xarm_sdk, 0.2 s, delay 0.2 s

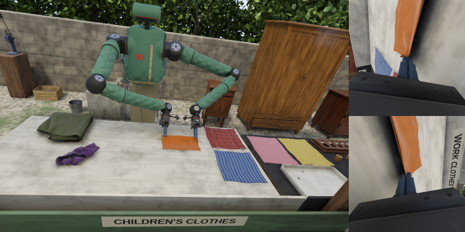R 633 189 831, 76 0 -65, 65 0 76, 2. L 635 411 832, 76 -1 -65, -65 0 -76, 2. Base. Camera 1654 65 1565, -86 14 -48, 9 99 12
right.set_servo_cartesian([633.3, 188.7, 831.2, 130.3, 0.1, 89.7])
right.set_gripper_position(18)
left.set_servo_cartesian([634.9, 411.0, 831.6, -130.5, -0.1, -90.5])
left.set_gripper_position(12)
base.move(0.0, 0.0, 0.0)

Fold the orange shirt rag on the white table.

right.set_servo_cartesian([626.9, 188.4, 827.7, 130.0, 0.2, 89.6])
right.set_gripper_position(0)
left.set_servo_cartesian([628.6, 410.7, 827.9, -130.2, -0.2, -90.5])
left.set_gripper_position(0)
base.move(0.0, 0.1, 0.0)
